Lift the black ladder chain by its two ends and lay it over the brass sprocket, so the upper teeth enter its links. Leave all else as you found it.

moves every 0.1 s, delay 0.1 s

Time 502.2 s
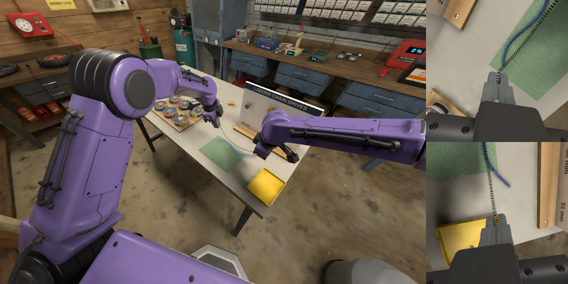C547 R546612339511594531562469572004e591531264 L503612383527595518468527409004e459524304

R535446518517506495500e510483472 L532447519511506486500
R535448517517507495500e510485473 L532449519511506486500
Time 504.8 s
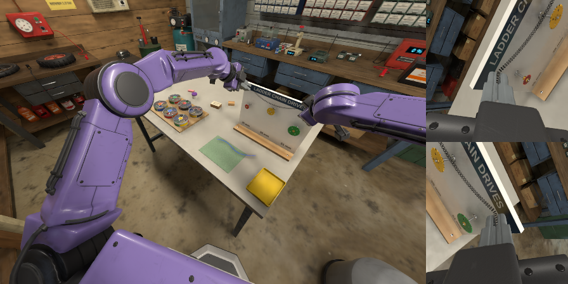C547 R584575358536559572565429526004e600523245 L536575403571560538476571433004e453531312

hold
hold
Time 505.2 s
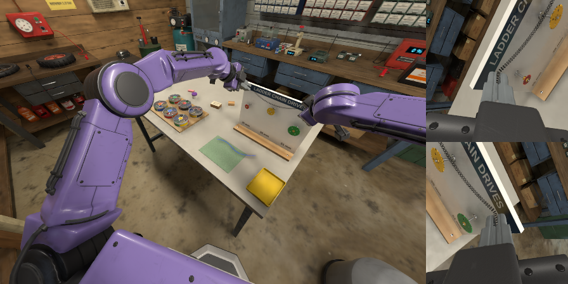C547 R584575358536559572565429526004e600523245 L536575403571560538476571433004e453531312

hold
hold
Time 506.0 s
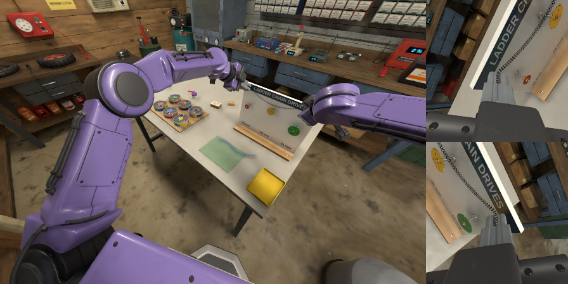C547 R584575358536559572565429526004e600523245 L536575403571560538476571433004e453531312

R500502499 L501501499
R500504499 L501504499
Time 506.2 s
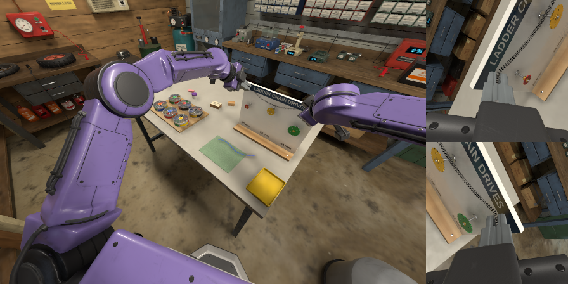C547 R584575358536559572565429526004e600523245 L536575403571560538476571433004e453531312

R500506499 L500506499
R499509499 L500509500
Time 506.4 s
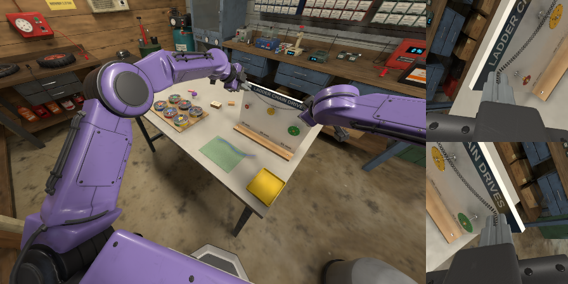C547 R584576357536559572565429526004e600523245 L536576403571559539476571434004e453531312

R499510500 L500510500
R499511500 L500511499
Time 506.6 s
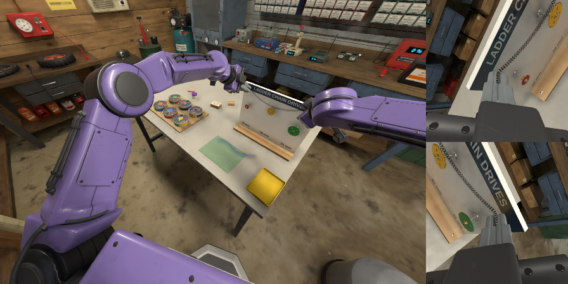C547 R584577357536559572565429526004e601523245 L536577403571559539476571434004e453531312

R499510501 L500510499
R498509502 L502509497
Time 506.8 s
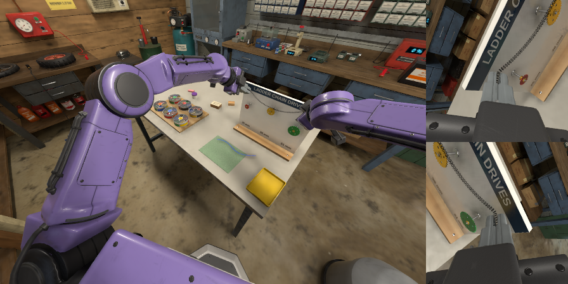C547 R584579357536559572565429526004e600524245 L536579403571559539476571434004e452531312

R495508504501500501500 L504508496499500499500
R490509509503500503500 L510509491497500497500
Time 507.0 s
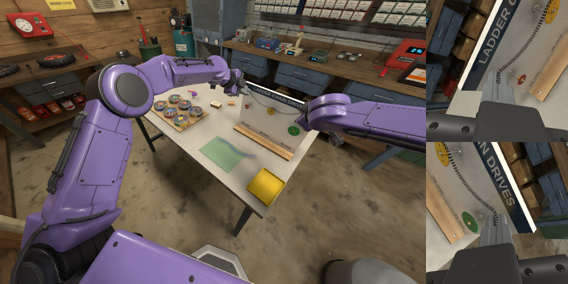C547 R583581358536559572565429526004e600524246 L537581402571559539476571434004e452532313

R485512514505500505500e497508515 L515512486495500495500
R479517520507500508500 L521517480493500492500
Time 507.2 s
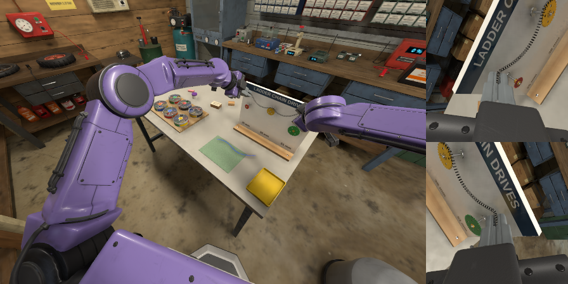C547 R582583359535559573567430525004e600524248 L539583401572559538478570433004e452532313

R475524524509500510500 L525524476491500491500
R474535524510500510500 L525535476490500489500
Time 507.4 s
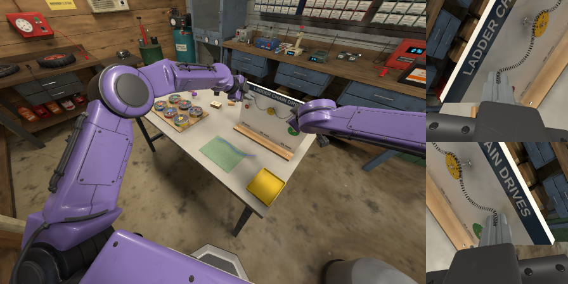C546 R578585363532557575570432522004e599526251 L542585397574557535481568430004e452533313

R476546522510500510500e497527530 L523545478490501489500
R480554518511499510500e502535529 L519554481490501489500
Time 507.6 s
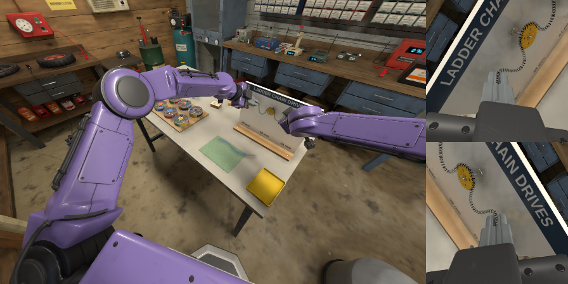C546 R573592367529555579574435518004e597529256 L547592393578554532485565425004e451535315

R484556515510499511500e505540527 L516556485490500490500
R488550511509499510500e506538521 L512549489491500491500
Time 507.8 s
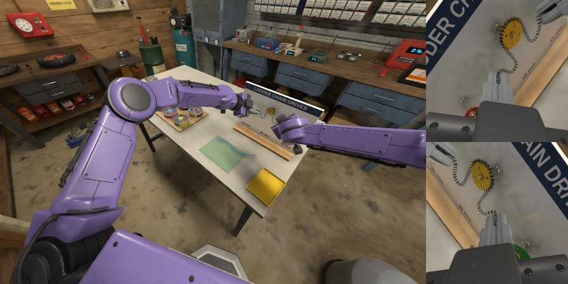C547 R571598370527552581577438515004e597534261 L549598390580552529488562423004e450541318

R491539508508500508500 L508538492493500492500
R495525504506500505500 L504524495496500494500
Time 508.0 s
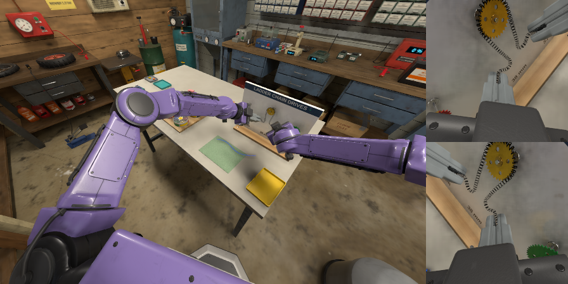C547 R568610372523549584581443511004e598541265 L552610388584548526492557418004e448549321

R497514502504500503500 L502514496497500496500
R499506500502499502500 L501506498
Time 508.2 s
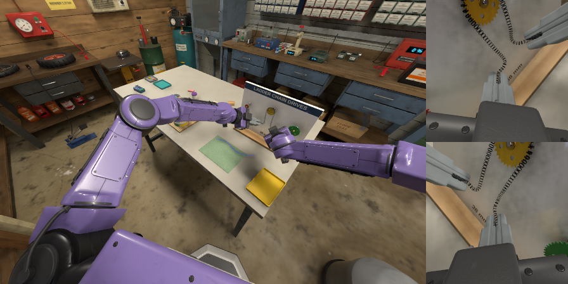C547 R567614373522547586583445509004e598545267 L553613387585546525494556417004e447554323

hold
hold
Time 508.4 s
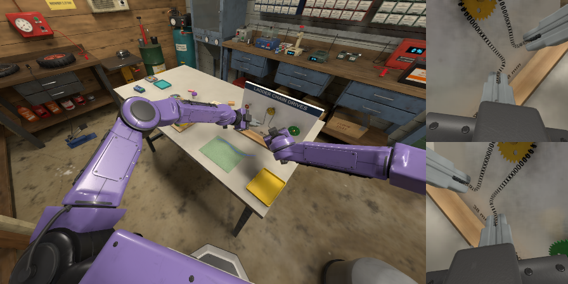C547 R567615373521545587583445509004e599547268 L553615387586545524494555416004e447556324

R500500500500500500500
hold
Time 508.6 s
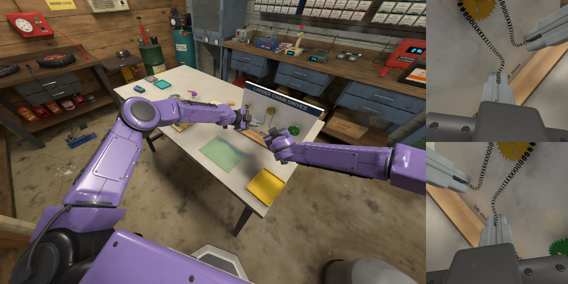C547 R567615373520545587584446509004e599547268 L553615387586545524495555416004e447556324

hold
hold
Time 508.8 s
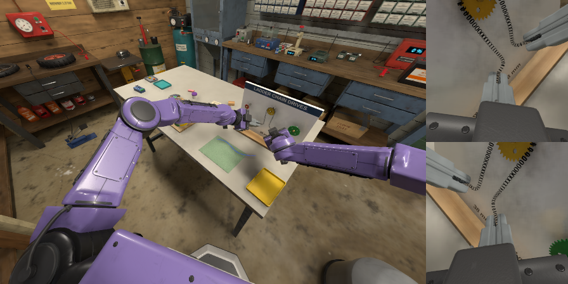C547 R567615373520545587584446509004e599547268 L553615387586545524495555416004e447556324

hold
R499500500500500500519 L500501500500500500519
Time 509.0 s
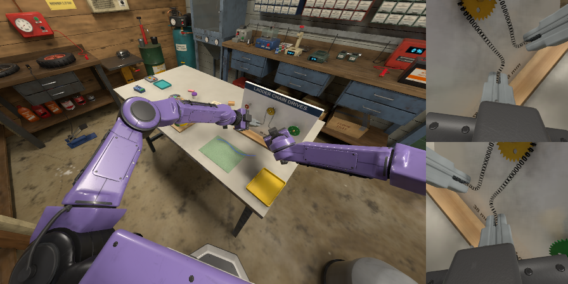C547 R567615373520545587584446509004e599547268 L553615387586545524494555416004e447556324

R499501500 L499502500
R499502500
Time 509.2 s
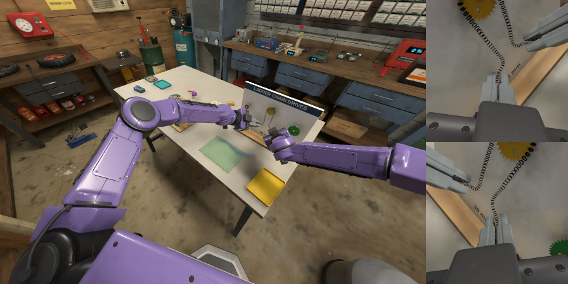C547 R567615373520545587584446509021e599547268 L553615387586545524494555416020e447556324

R500503499 L498502500
R500502494 L495502500
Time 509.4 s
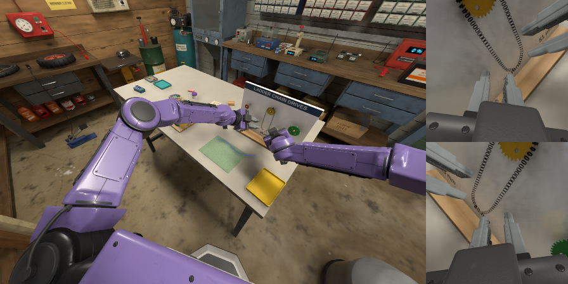C547 R567616373520545587584446509023e599547268 L553616387586545524494555416023e447557324

R499501488 L489502498
R496498477499501498500 L477498494501500502500
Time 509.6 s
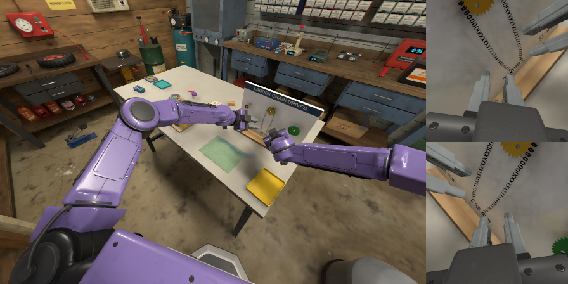C547 R567616373520545587584446509023e599548268 L552616387586545524494555416023e446557324

R492494466497501497500 L466494489503500503500
R487489454496500495500 L454488485504500505500
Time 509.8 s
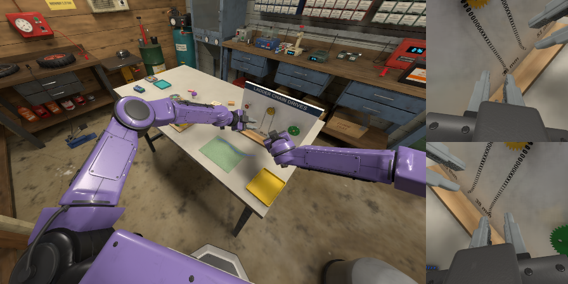C547 R566616368521546586583445509023e600547266 L548616386585546524494555417023e443556324

R484485448495500494500 L449485481505500505500
R484485449495500494500 L450484480505500505500e457468484
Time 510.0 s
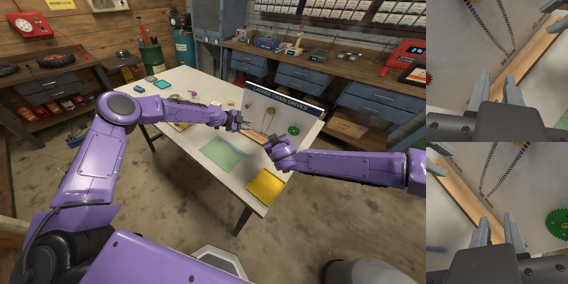C547 R564614360522547585582443511023e601544264 L540614383584548526493557418023e436552323

R486487455495501495500 L457487482504501505500e464472483
R491492471 L472492489e479480487
